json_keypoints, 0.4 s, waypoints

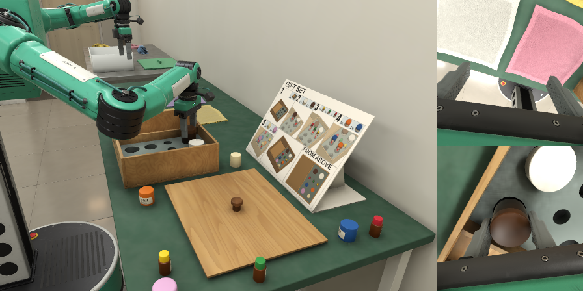R 575 -241 101, 0 0 -100, -71 -71 0, 51. L 449 330 280, 0 0 -100, 17 -99 0, 110. Base. Camera 273 -1268 544, 34 84 -42, 93 -37 1
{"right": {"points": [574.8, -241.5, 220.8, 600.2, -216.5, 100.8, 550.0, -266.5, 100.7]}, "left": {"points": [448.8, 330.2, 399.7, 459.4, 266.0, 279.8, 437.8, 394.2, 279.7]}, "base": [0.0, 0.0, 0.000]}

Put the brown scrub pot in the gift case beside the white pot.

{"right": {"points": [574.3, -241.8, 210.7, 596.2, -220.2, 90.8, 553.1, -263.2, 90.6]}, "left": {"points": [448.7, 330.1, 399.9, 459.2, 265.8, 279.9, 437.6, 394.0, 279.8]}}
